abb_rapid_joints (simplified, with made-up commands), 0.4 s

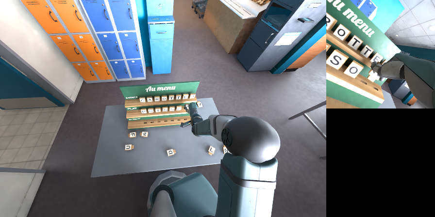R joints -66 45 117 -52 4, 291 575 154, 18 52 -83, 38 74 55, 0, tips 51 64 108, 21 43 63, 4 50 120. Torso joints 710. Base. Head 70 58. Camera -36 238 828, 18 50 -84, 94 -34 0
MoveAbsJ [-66.5,44.5,117.3,-52.4,4.1], v10, fine, tool0;
g_MoveTo 0.0;
Set_thumb [51.1,63.9,107.9];
Set_index [20.8,42.5,63.5];
Set_middle [3.6,50.2,119.5];
Set_torso [710.3];
Set_base [0.0,0.0,0.0];
Set_head [69.9,57.6];

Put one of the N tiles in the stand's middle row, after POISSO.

MoveAbsJ [-67.0,43.4,114.7,-41.9,5.7], v150, fine, tool0;
g_MoveTo 0.1;
Set_thumb [45.4,66.4,107.8];
Set_index [20.9,42.4,63.5];
Set_middle [4.1,48.2,118.5];
Set_head [69.8,57.6];
